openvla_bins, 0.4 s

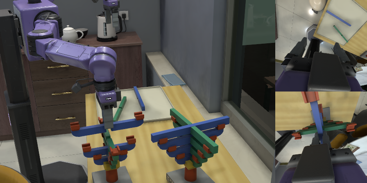R -96 103 1123, 4 92 39, 27 37 -89, 15. L -137 -363 1836, 4 92 39, 41 34 -85, 94. Base. Camera 772, -4 -92 -39

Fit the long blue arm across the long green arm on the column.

128 130 129 128 130 128 0 128 128 128 128 128 128 255 128 128 128
